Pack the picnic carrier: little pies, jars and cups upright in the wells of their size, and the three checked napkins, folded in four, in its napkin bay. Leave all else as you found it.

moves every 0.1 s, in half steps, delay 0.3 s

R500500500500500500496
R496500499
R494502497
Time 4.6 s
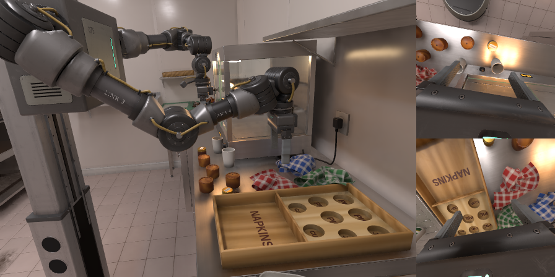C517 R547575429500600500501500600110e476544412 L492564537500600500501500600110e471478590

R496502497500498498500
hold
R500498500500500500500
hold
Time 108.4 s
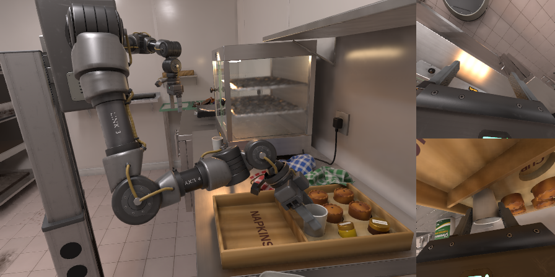C517 R559603387560577478534500594055e454573376 L456564575500600500458500591110e414478614

hold
hold
hold
hold
hold
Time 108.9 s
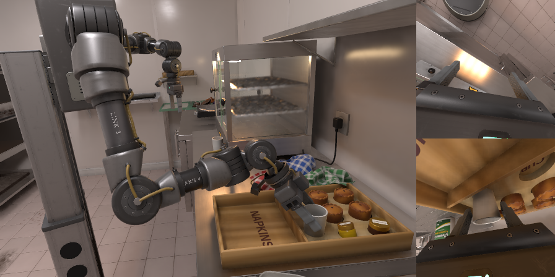C517 R559603387560577478534500594064e454573376 L456564575500600500458500591110e414478614

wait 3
R499490502
R497478501500500500503
R494464501
R493456503
R493450503
R494452501500500500504
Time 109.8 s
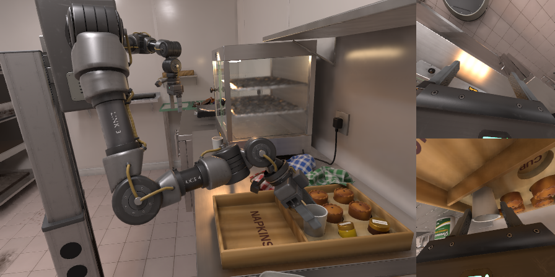C517 R559601388560577478534500594064e455572375 L456564575500600500458500591110e414478614

R497460501
R496472502
R497484501
hold
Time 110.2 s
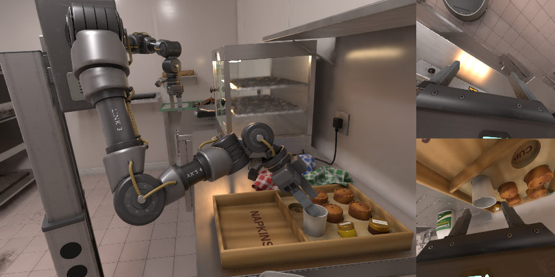C517 R558591388560577478534500594068e458569369 L456564575500600500458500591110e414478614

hold
hold
hold
hold
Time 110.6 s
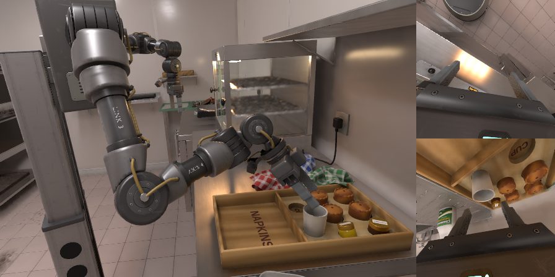C517 R557587388560577478534500594068e460568367 L456564575500600500458500591110e414478614

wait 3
R504500501502504504500
R509502501503508507497
R516504501502514511500
R520506499503516514500
R522508500506518516497
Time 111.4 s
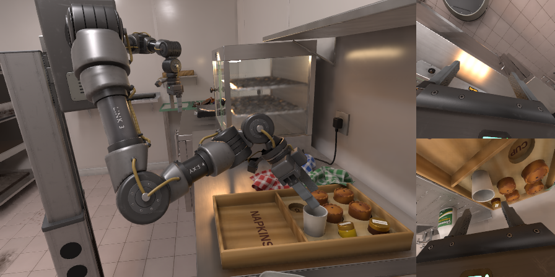C517 R558588388559577478535500594068e460568368 L456564575500600500458500591110e414478614

R521508501506520516500
R521506501505520518497
R521506501503518517500
R521506501505518518497
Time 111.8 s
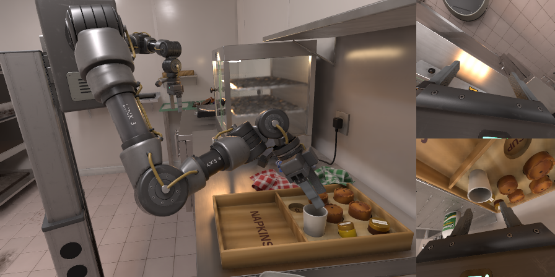C517 R562589388548584474546501589062e469566370 L456564575500600500458500591110e414478614

R521506501506518516500
R521506501506520516497
R521506501503520517500
R521504501503518517497
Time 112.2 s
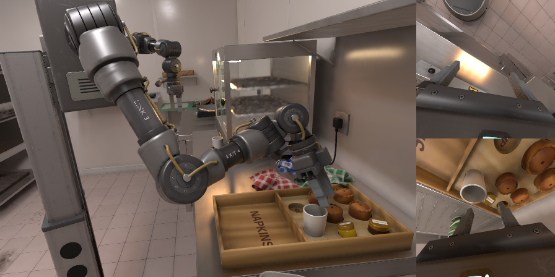C517 R566590388533590471558505582056e480564375 L456564575500600500458500591110e414478614

R519504503505518515500
R515504503504514512497
R512502500503510509500
R506500499501506506500
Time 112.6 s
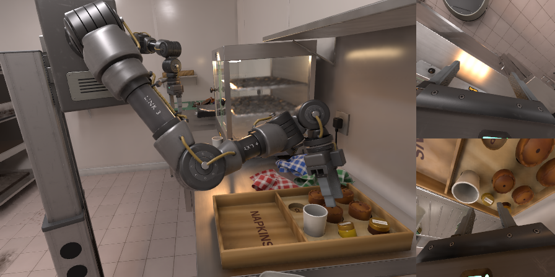C517 R570592389520593470566509574050e489560382 L456564575500600500458500591110e414478614

R502500501
R499500502500500500500
hold
R498500499
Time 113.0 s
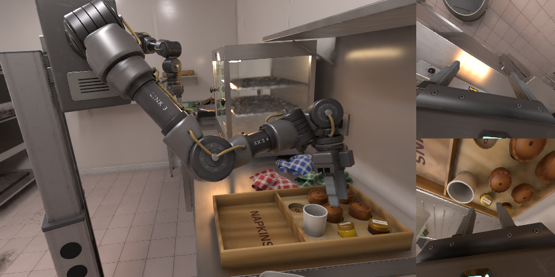C517 R573592389511595471572512568047e495557386 L456564575500600500458500591110e414478614

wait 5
R502508497
R504516493498500499500
R507526493496500499500
R508532491496500499500
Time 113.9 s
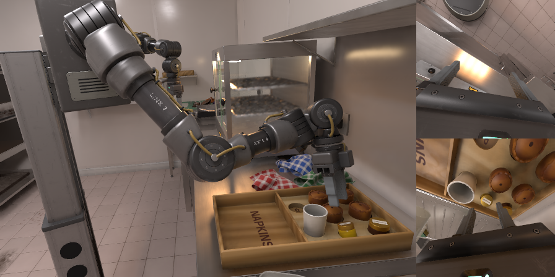C517 R573592389511595471572512569047e495557386 L456564575500600500458500591110e414478614

R508534488496500499500
R506532487
R505528489
R503526492
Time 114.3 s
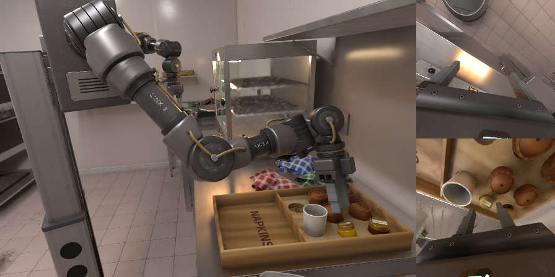C517 R574597387511594469572514568047e495558387 L456564575500600500458500591110e414478614

R503524492
R503524492
R503518492
R503512495
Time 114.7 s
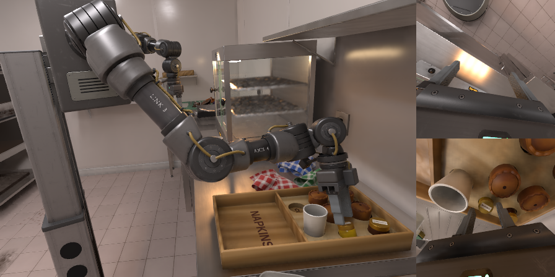C517 R575603385511594468572514568047e494558389 L456564575500600500458500591110e414478614

R501506498
R500502500
hold
hold
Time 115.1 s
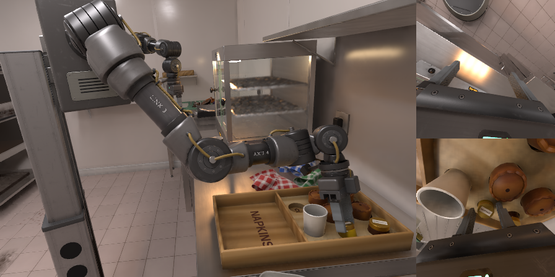C517 R576607384512594468572514568047e494559390 L456564575500600500458500591110e414478614

R500500500500500500497
hold
hold
R500500500500500500497
hold
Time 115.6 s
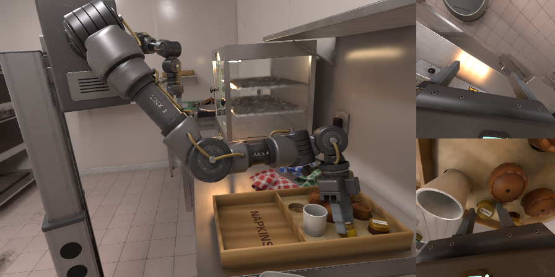C517 R576608384512594468572514568044e494559390 L456564575500600500458500591110e414478614

R500500500500500500497
hold
R498500499500500500497
hold
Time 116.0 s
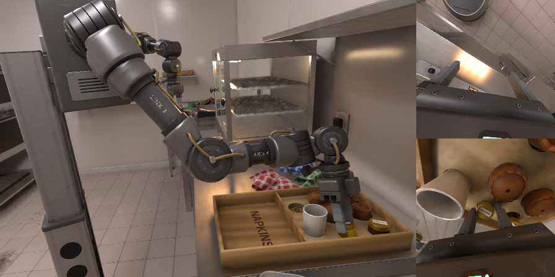C517 R576608384512594468572514568038e494559390 L456564575500600500458500591110e414478614

R500500500500500500497
hold
hold
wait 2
R500498500502500501500
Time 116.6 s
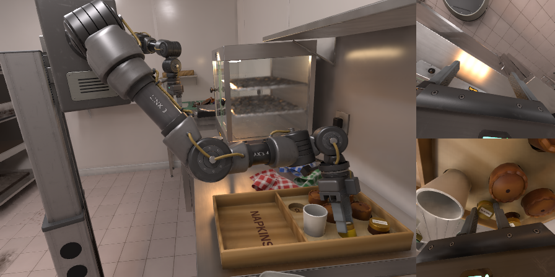C517 R576608384511594468572514568035e494559390 L456564575500600500458500591110e414478614

R498498499508500503500
R499500497511500505500
R501500498514500507500
R502500497516500508500
R502498497516500508500
R501498496516500508500
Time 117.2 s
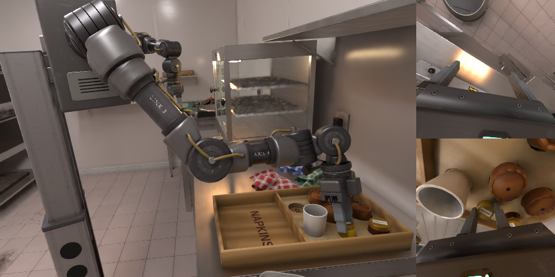C517 R576608384510596472571512569035e494559391 L456564575500600500458500591110e414478614

R501498496517500506500
R501500496517500506500
R499500497516500508500
R501498496516500508500
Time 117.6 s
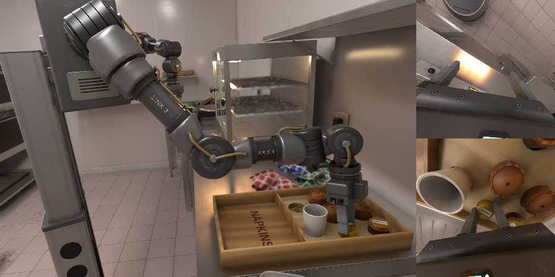C517 R576608383504599484571508570035e497557394 L456564575500600500458500591110e414478614

R502498497514500507500
R501500498511502505500
R498504499507500504500
R498504499503500502500
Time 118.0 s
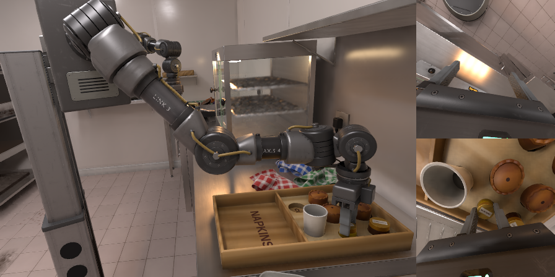C517 R576608383499600497570503571035e501555396 L456564575500600500458500591110e414478614

hold
R500502500
hold
hold
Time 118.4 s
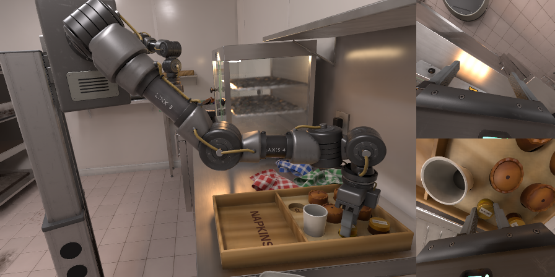C517 R576608382496600503571501571035e503552396 L456564575500600500458500591110e414478614

hold
R500498500500500500507
hold
hold
hold
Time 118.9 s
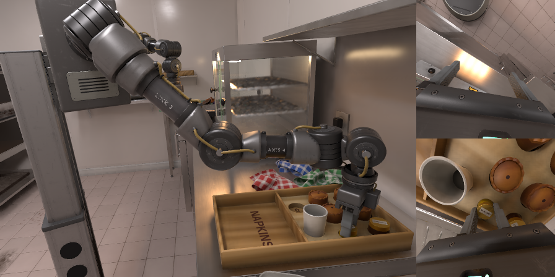C517 R576608382496600503571501571035e503552397 L456564575500600500458500591110e414478614

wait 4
R500492500
R500480500
R498468499
R498460499
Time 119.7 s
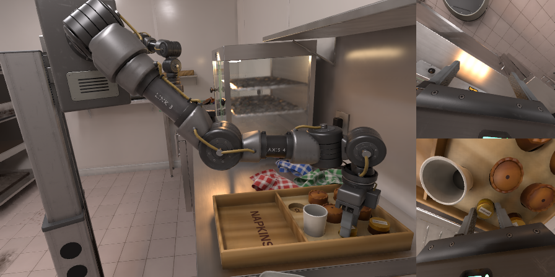C517 R576608382496600503571501571042e503552396 L456564575500600500458500591110e414478614

R499454502498500499500
R501452503498498496506
R499450504490496489500
R499448509483494482508
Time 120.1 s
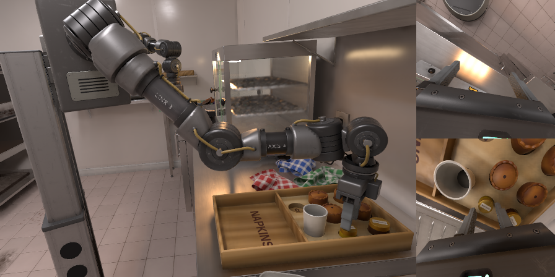C517 R576601382496600503571501571042e503552395 L456564575500600500458500591110e414478614

R498456511483492482500
R499466509488494485500
R501482503
hold
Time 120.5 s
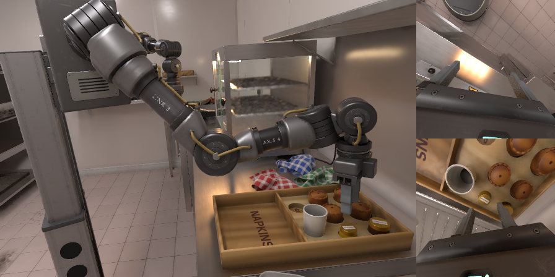C517 R576591384505600494569501573050e500555393 L456564575500600500458500591110e414478614

R500500500500500500500
R500500500
hold
hold
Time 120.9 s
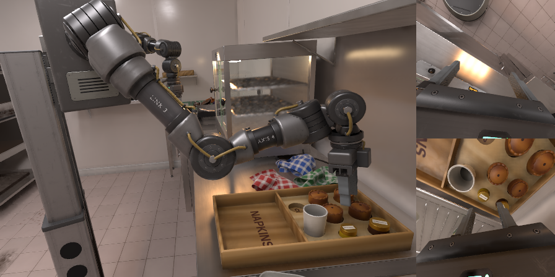C517 R576588384510599491567500574050e497557391 L456564575500600500458500591110e414478614

hold
hold
hold
hold
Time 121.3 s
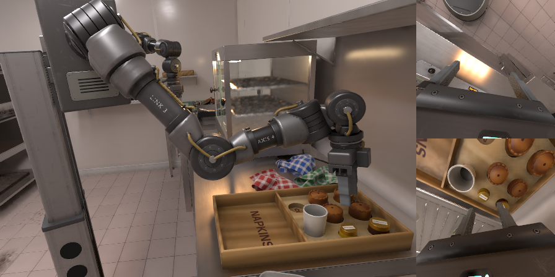C517 R576588384510599491567500574050e497557391 L456564575500600500458500591110e414478614

R486500515498494496500
R469498532497486491503
R451496554494478487500
R439494568492472483505
R432496575490470482500
R433496573490470482500
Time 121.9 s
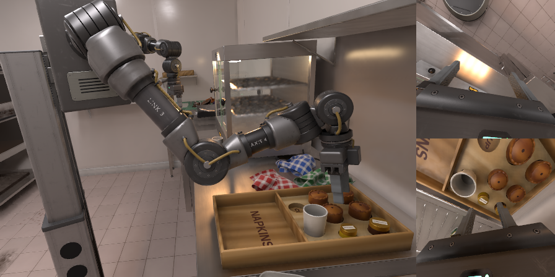C517 R572587389515598490562499578050e493560391 L456564575500600500458500591110e414478614

R432496575490470482500
R433496578491468480504
R434496576491468480500
R434496579491470480500
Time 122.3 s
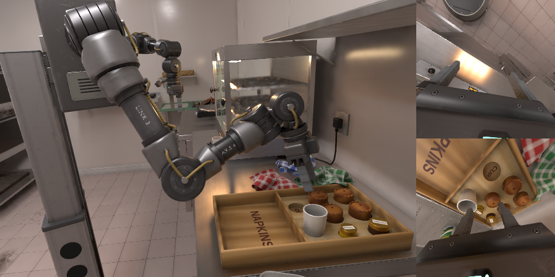C517 R559586404530594488544498590055e479568389 L456564575500600500458500591110e414478614

R436496580494472484500
R438498584497474486504
R437502585498476489500
R439504587499480490500
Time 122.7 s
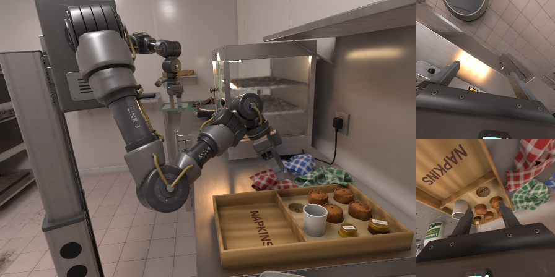C517 R545585420546588490523499597059e468570380 L456564575500600500458500591110e414478614

R441504586501482491500
R442504589503482492500
R442504589502482494500
R441504590500482493504
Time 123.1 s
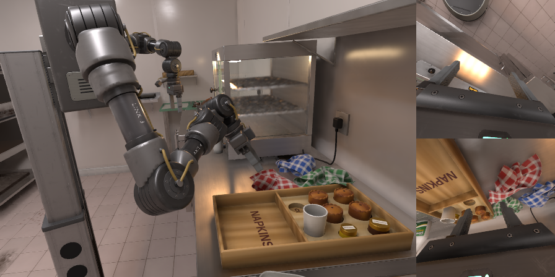C517 R532585438554584496508500600063e471567374 L456564575500600500458500591110e414478614

R442504589501482491500
R444504590501482491506
R444506590500482493500
R444506590500482493500
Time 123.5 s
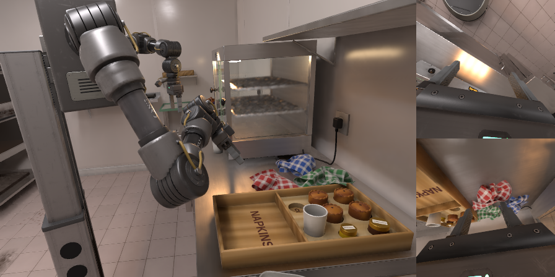C517 R519586456559580504495499600063e479566379 L456564575500600500458500591110e414478614

R445506591500482493500
R450506594503482492500
R457508599502482494500
R463510600501484496500
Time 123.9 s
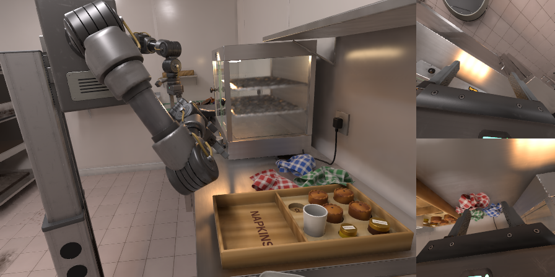C517 R508587475563577512482500598069e485566394 L456564575500600500458500591110e414478614

R469512602501486498500
R474514605501486498500
R480514604501486498500
R482514605502486497500
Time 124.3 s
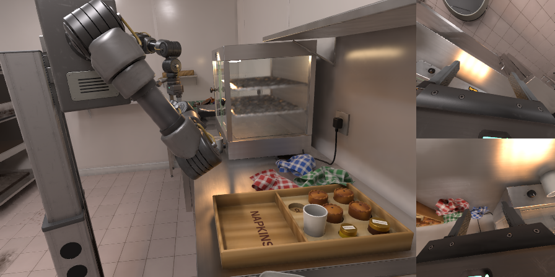C517 R499589495565573520471500596069e488565412 L456564575500600500458500591110e414478614

R482514605504486498500
R484514602501486498500
R492516597501488498500
R497516589501490498500
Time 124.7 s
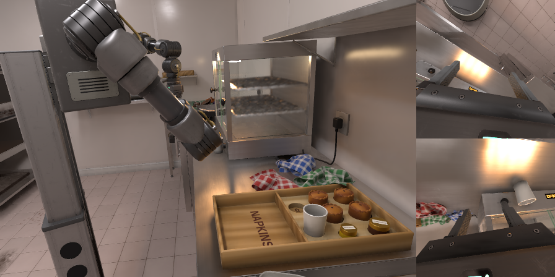C517 R495592517565572527462500592069e490559431 L456564575500600500458500591110e414478614

R506516575
R512516565
R519518558
R524518551
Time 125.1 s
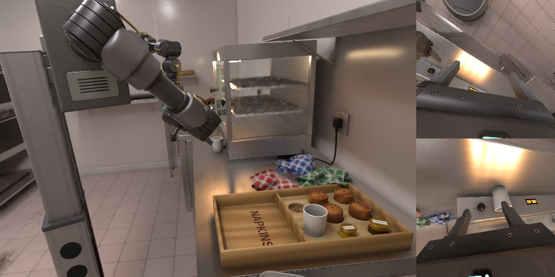C517 R494595535564570531455501590069e491551449 L456564575500600500458500591110e414478614

R524516537
R525514524
R526514515
R526514512502500501497
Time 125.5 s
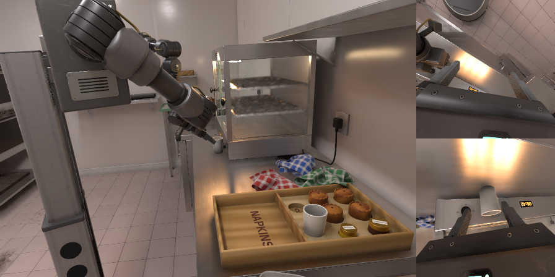C517 R497599547564570532455501589069e488544460 L456564575500600500458500591110e414478614

R526514512
R526512512
R520510510
R514508507
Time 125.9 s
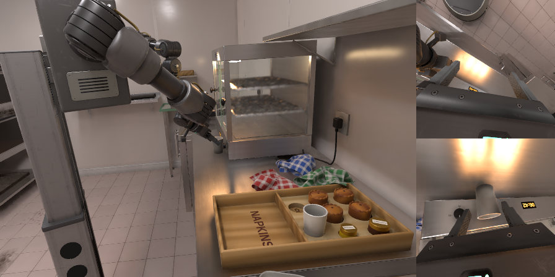C517 R503602551563571532455500589069e488541463 L456564575500600500458500591110e414478614

R508504503
hold
hold
R500500500500500500497
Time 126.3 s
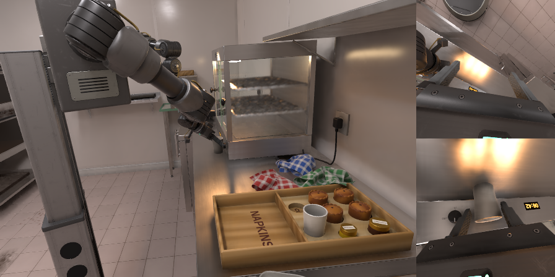C517 R507604554563571532455500589066e487540465 L456564575500600500458500591110e414478614

R500500500500500500496
hold
R500500500500500500497
hold
R500498500500500500497
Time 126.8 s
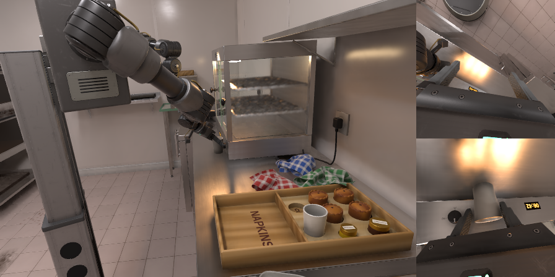C517 R507604554563571532455500589062e487539466 L456564575500600500458500591110e414478614

hold
R498500499500500500497
hold
hold
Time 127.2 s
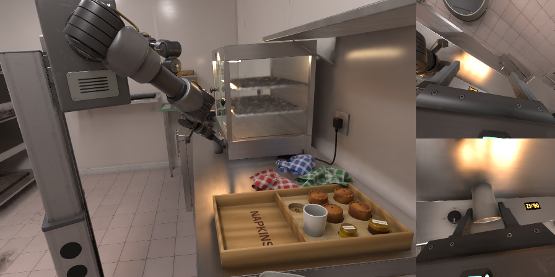C517 R507604554563571532455500589056e487539466 L456564575500600500458500591110e414478614

hold
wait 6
R495494497
R488488492
R482480488e508502491
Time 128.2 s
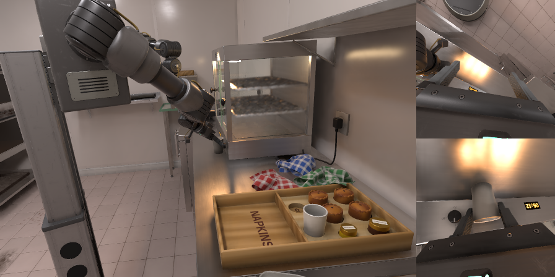C517 R507604554563570532455500589054e487539466 L456564575500600500458500591110e414478614

R476476482e510504488
R472472470
R469474456
R469476442
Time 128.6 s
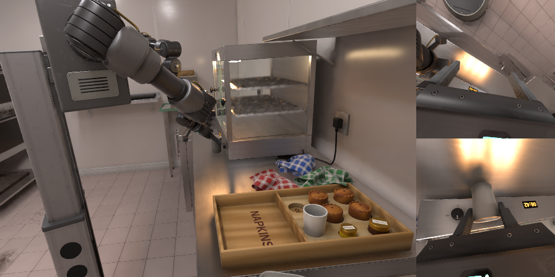C517 R504601552563571532455500589054e488540464 L456564575500600500458500591110e414478614

R469478430
R476478423500502500500
R485480416500504500500
R499482411500510500500
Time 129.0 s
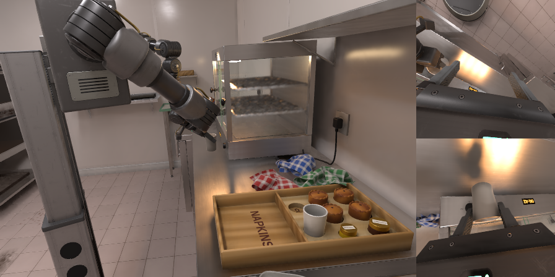C517 R498596543563571532455500589054e491545457 L456564575500600500458500591110e414478614

R509484406498514499500
R516484403498516499500
R520484401500516500500
R520484401500516500500e492530421
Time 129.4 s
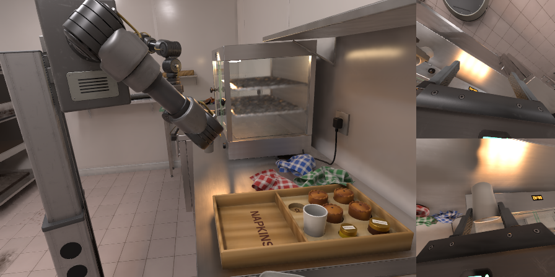C517 R495592525564571530458499591054e491554442 L456564575500600500458500591110e414478614

R522484400498518499500
R526486402498518499500
R530488403500518500500
R535490406500516500500
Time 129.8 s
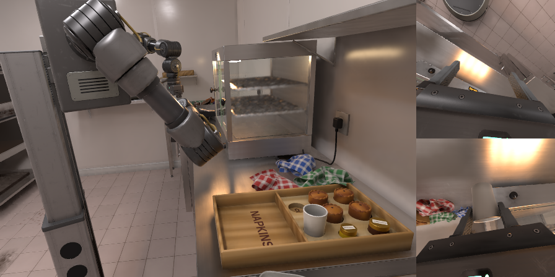C517 R499588505567571523468499595054e490561425 L456564575500600500458500591110e414478614

R541492412498518499500
R549494415498518499500
R551496419500518500500
R554496421500518500500
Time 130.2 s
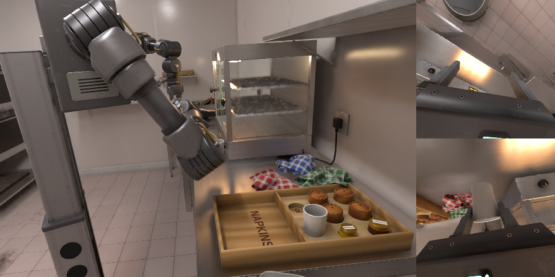C517 R506586485569571514480500598054e490564409 L456564575500600500458500591110e414478614

R556498425500520500500
R559500424500520500500
R559500424498518499500
R559498424499518497500
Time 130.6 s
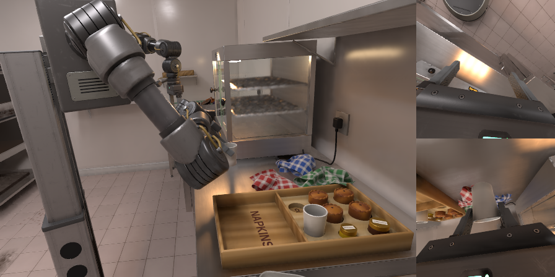C517 R516585468570571505493500600054e491562394 L456564575500600500458500591110e414478614

R558498426501518498500
R558498426500518500500
R557500423500518500500
R557498423500518500500
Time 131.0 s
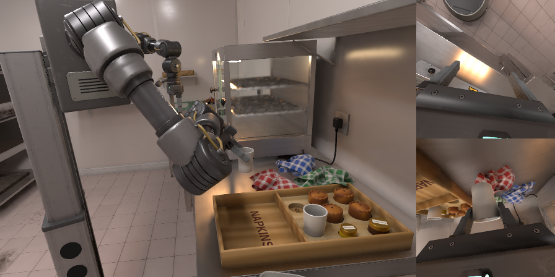C517 R529585452571571496507500600054e491558380 L456564575500600500458500591110e414478614

R557498423500518500500
R557498423498518499500
R558498426498518499500
R559498424500518500500
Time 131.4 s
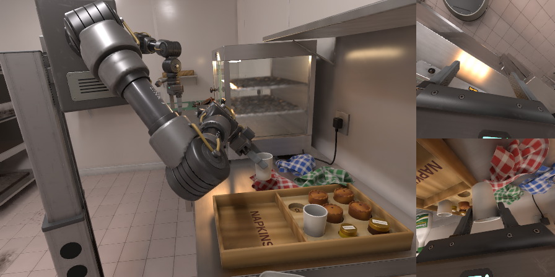C517 R539585438569571488518500598054e489555369 L456564575500600500458500591110e414478614

R555502426501518498500
R543516442501514498500
R528532461498510499500
R515542481
